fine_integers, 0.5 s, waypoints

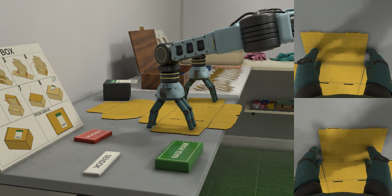R 571 -247 815, -5 0 -100, -100 5 5, 112, tips 19 -67 131, 19 66 131, -19 66 131, -19 -67 130. L 587 192 815, -5 0 -100, 100 -4 -5, 112, tips 19 67 131, 19 -66 131, -19 -66 131, -19 67 130. Base. Camera 311 1393 1139, 28 -94 -19, -96 -28 -1
57058,-24693,81466,21488,-22496,-528,11170,1871,-6726,13058,1857,6580,13117,-1857,6579,13117,-1857,-6747,13049,58733,19171,81485,-22389,-21571,508,11170,1862,6724,13059,1857,-6605,13106,-1857,-6606,13105,-1857,6746,13049,0,0,0

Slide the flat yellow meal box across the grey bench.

50115,-21289,81251,21606,-22260,-614,11170,1858,-6583,13116,1857,6567,13122,-1857,6567,13122,-1857,-6443,13206,50479,21796,81349,-22384,-21550,588,11170,1857,6610,13104,1857,-6605,13105,-1857,-6606,13105,-1857,6509,13122,-18,10,-1
